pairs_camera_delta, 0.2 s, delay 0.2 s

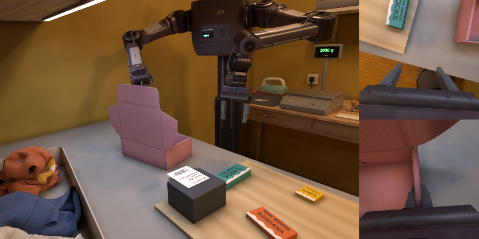R -194 97 1095, -20 98 -1, -79 -15 59, 9. L 208 -6 952, -7 99 15, -78 -15 60, 78. Base. Camera 442, -4 -96 -29

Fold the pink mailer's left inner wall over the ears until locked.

R: position x=+3 y=+13 z=-16 rotation rx=+0.3 ry=+5.4 rz=+1.4 grip=+17 | L: position x=-1 y=+1 z=+0 rotation rx=-0.1 ry=-0.1 rz=-0.2 | base forward=+0 left=+0 turn_left=+0.0
